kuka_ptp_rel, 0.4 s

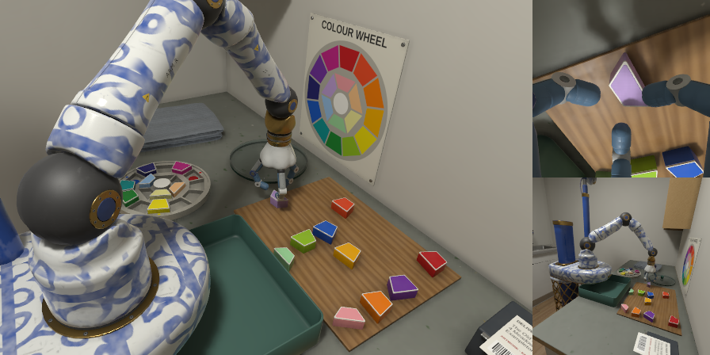R joints -35 49 -14 94 17 39 63, 511 214 52, -1 0 -100, 64 -77 0, 39, tips 0 -28 133, 24 14 132, -24 14 133. Torso joints 583. Base. Camera 71 -413 614, 45 69 -56, 85 -53 3

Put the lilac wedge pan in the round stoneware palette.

PTP_REL {A1 0.45, A2 0.50, A3 -0.01, A4 -0.58, A5 0.20, A6 0.09, A7 -0.05}
GRIP(38.9)
